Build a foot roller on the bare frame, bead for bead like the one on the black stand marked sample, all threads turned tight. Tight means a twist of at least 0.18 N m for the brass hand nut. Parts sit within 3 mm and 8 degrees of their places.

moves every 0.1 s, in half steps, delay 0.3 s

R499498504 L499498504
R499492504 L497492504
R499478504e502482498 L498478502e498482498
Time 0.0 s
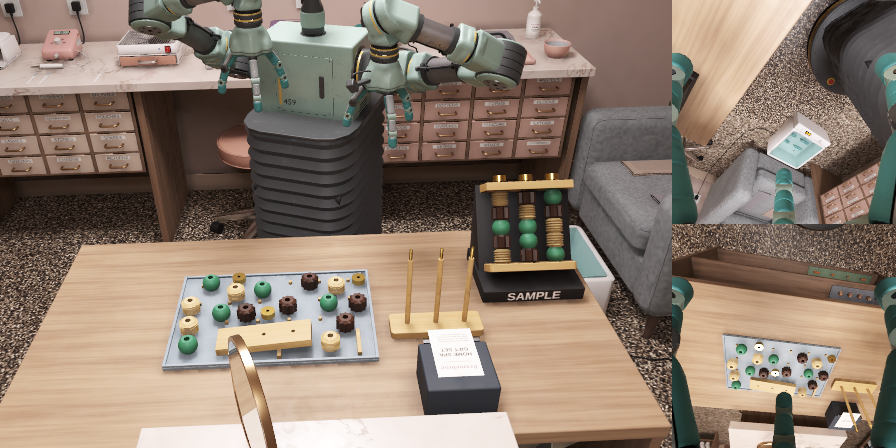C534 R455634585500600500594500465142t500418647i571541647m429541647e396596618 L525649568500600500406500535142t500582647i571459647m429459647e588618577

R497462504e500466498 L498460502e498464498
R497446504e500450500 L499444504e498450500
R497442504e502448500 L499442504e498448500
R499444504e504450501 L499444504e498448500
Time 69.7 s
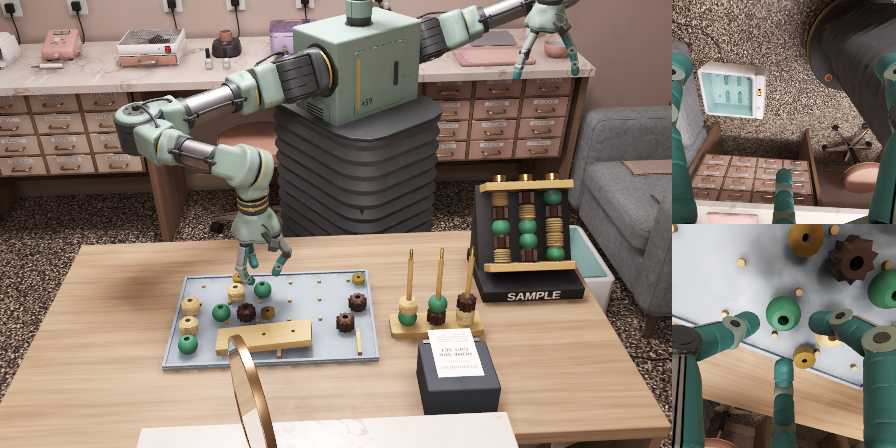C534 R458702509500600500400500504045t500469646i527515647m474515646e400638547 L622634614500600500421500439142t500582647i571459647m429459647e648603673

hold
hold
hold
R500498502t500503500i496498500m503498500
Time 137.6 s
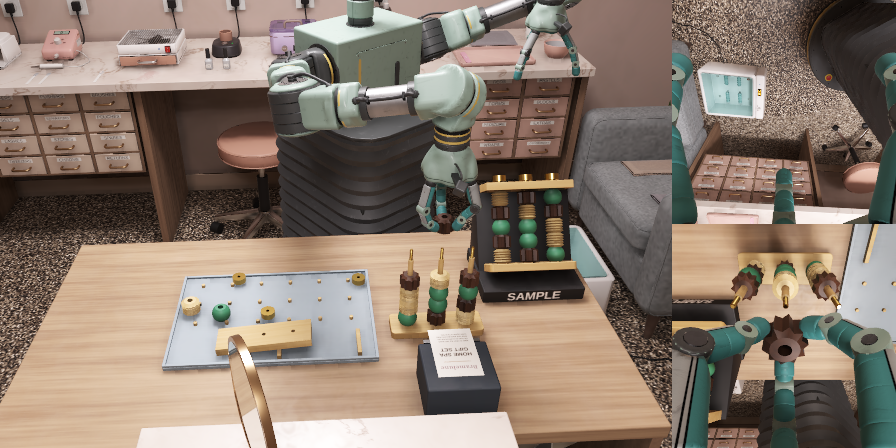C534 R546657484500600500412500548029t500479646i520511646m480512646e481612510 L622634614500600500421500439142t500582647i571459647m429459647e648603673

R499520494
R498544488
R498556488i478487487
R499550494
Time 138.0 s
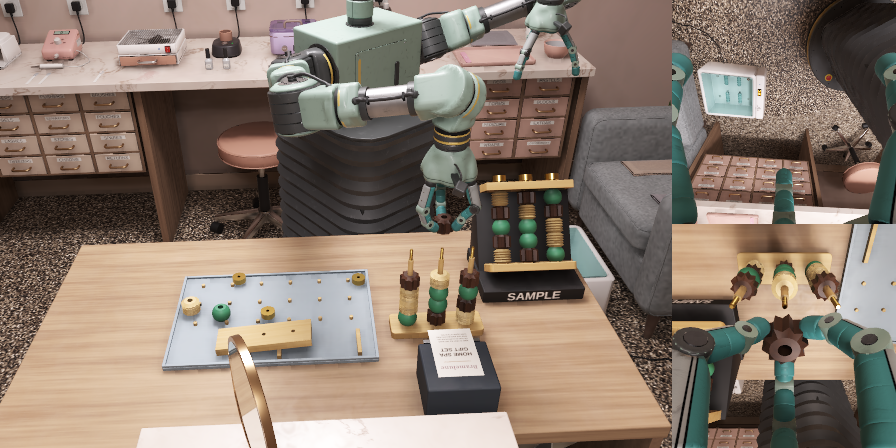C534 R546658484500600500412500548029t500479646i520511646m480512646e481612510 L622634614500600500421500439142t500582647i571459647m429459647e648603673

R498546500
R497546504
R497550504
R498552502
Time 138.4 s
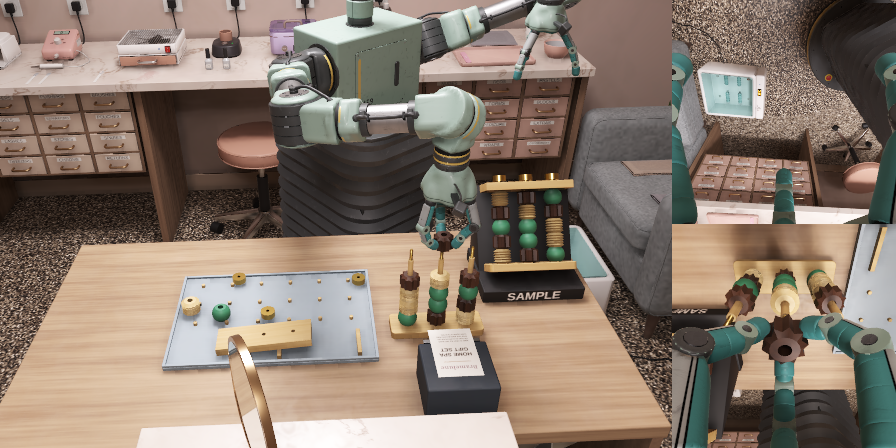C534 R546667482500600500412500548029t500479646i520511646m480512646e481618509 L622634614500600500421500439142t500582647i571459647m429459647e648603673

R498538502
hold
hold
hold
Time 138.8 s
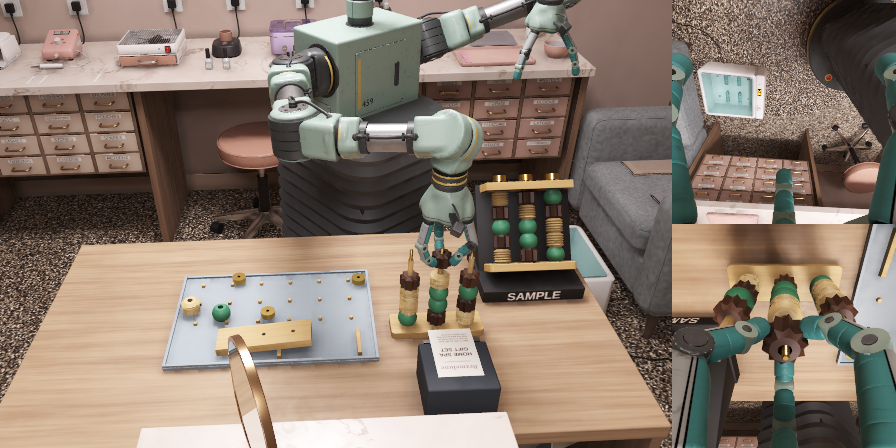C534 R546677482500600500412500548029t500479646i520511646m480512646e481624508 L622634614500600500421500439142t500582647i571459647m429459647e648603673

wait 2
R498496502t500509497i488493495m512493495
R498494502t500501500i499500500m501500500
R498494502t500499500i501501500m499501500
R498492502t500498500i502501500m498501500
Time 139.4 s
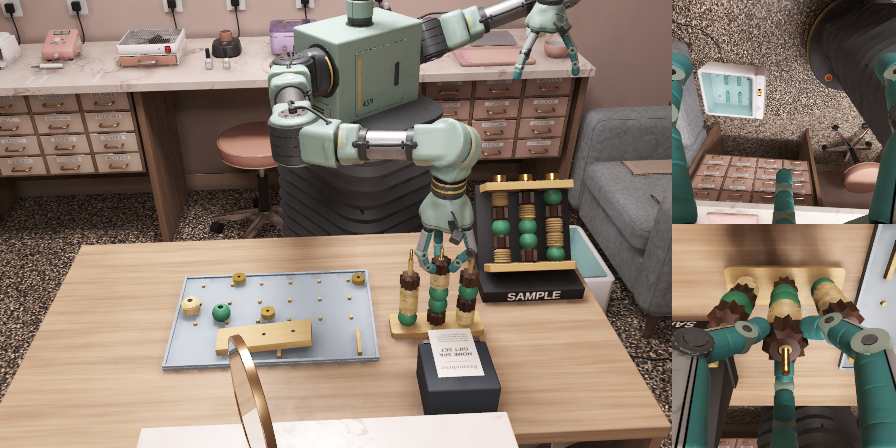C534 R546679482500600500412500548029t500479646i520511646m480512646e480625508 L622634614500600500421500439142t500582647i571459647m429459647e648603673

R498490502t500497499i503501499m497501499
R498482502t500493500i505503500m495503500
R498458502m496502500
R496430501
